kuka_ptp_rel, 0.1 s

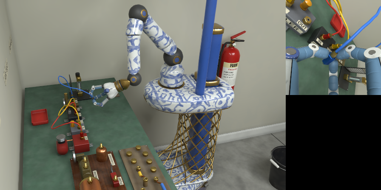R joints -6 35 29 137 47 -66 36, 538 133 963, 88 -13 -46, 11 -87 47, 13, tips 0 -17 131, 11 7 131, -12 7 131. Torso joints 558. Base. Camera 600 1526 1750, -21 -85 -48, -97 22 2

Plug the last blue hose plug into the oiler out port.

PTP_REL {A1 0.65, A2 2.08, A3 -0.37, A4 -1.09, A5 -4.52, A6 -1.48, A7 3.34}
GRIP(0.3)
